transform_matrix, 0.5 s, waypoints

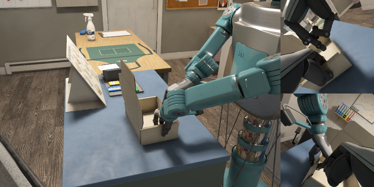R 495 82 959, 26 14 -96, 97 1 26, 0, tips 21 44 81, 18 48 125, 6 43 74. L 538 107 891, 2 -5 -100, -12 99 -6, 4, tips 16 -39 122, 22 -57 124, 5 -59 124. Base. Camera 808 801 1430, -23 -86 -45, -97 26 0
right matrix: -0.044 0.965 0.258 0.495 0.990 0.007 0.143 0.082 0.136 0.261 -0.956 0.959; gripper: 0.000; thumb: 0.021 0.044 0.081; index: 0.018 0.048 0.125; middle: 0.006 0.043 0.074
left matrix: -0.992 -0.124 0.015 0.538 -0.125 0.991 -0.054 0.107 -0.009 -0.055 -0.998 0.891; gripper: 0.004; thumb: 0.016 -0.039 0.122; index: 0.022 -0.057 0.124; middle: 0.005 -0.059 0.124
base: 0.000 0.000 0.000

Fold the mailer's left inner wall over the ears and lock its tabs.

right matrix: -0.044 0.966 0.254 0.494 0.989 0.006 0.150 0.095 0.144 0.258 -0.955 0.955; index: 0.017 0.048 0.125
left matrix: -0.992 -0.125 0.014 0.537 -0.125 0.991 -0.052 0.107 -0.007 -0.053 -0.999 0.888; gripper: 0.000; thumb: 0.020 -0.059 0.113; index: 0.020 -0.043 0.118; middle: 0.005 -0.052 0.120
